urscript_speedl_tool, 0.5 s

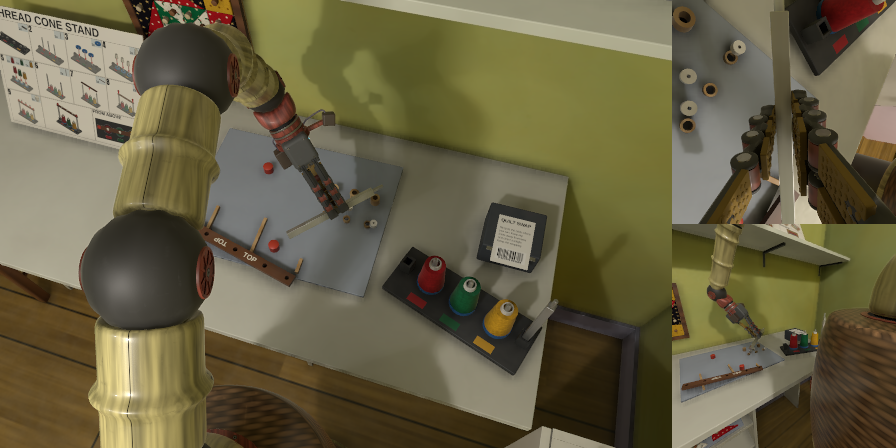R -47 970 587, 44 79 -43, 25 -57 -79, 13. Base. Camera 1931, -4 87 49, 100 4 0

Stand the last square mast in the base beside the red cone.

speedl(in_tool([0.059, 0.079, 0.028, -0.37, 0.31, 0.53]), a=5)
rq_move(254)
set_base([0.000, 0.000, 0.000])
